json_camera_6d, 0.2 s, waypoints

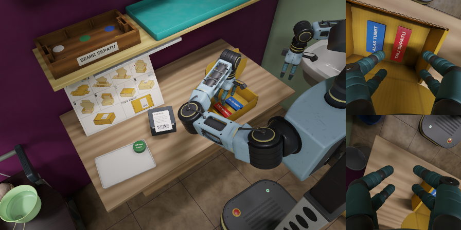R 535 -196 1212, 5 63 78, -47 70 -53, 30, tips 19 -23 131, 19 23 131, -19 23 131, -19 -23 131. L 241 -86 1209, 5 62 78, -63 63 -46, 59, tips 18 38 131, 19 -37 131, -19 -38 131, -19 37 131. Base. Camera 1786, -5 -62 -78
{"right": {"position": [0.535, -0.196, 1.212], "rotation": [0.879, 0.339, -0.335, -0.473, 0.702, -0.531], "gripper": 0.030, "thumb": [0.019, -0.023, 0.131], "index": [0.019, 0.023, 0.131], "middle": [-0.019, 0.023, 0.131], "ring": [-0.019, -0.023, 0.131]}, "left": {"position": [0.241, -0.086, 1.209], "rotation": [0.774, 0.469, -0.426, -0.631, 0.628, -0.456], "gripper": 0.059, "thumb": [0.018, 0.038, 0.131], "index": [0.019, -0.037, 0.131], "middle": [-0.019, -0.038, 0.131], "ring": [-0.019, 0.037, 0.131]}, "base": [0.000, 0.000, 0.000]}

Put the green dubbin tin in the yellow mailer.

{"right": {"position": [0.535, -0.196, 1.211], "rotation": [0.879, 0.339, -0.335, -0.473, 0.704, -0.529], "gripper": 0.030, "thumb": [0.019, -0.023, 0.131], "index": [0.019, 0.023, 0.131], "middle": [-0.019, 0.023, 0.131], "ring": [-0.019, -0.023, 0.131]}, "left": {"position": [0.197, -0.065, 1.164], "rotation": [0.882, 0.336, -0.329, -0.468, 0.704, -0.535], "gripper": 0.060, "thumb": [0.018, 0.038, 0.131], "index": [0.019, -0.038, 0.131], "middle": [-0.019, -0.038, 0.131], "ring": [-0.019, 0.038, 0.131]}, "base": [0.000, 0.000, 0.000]}
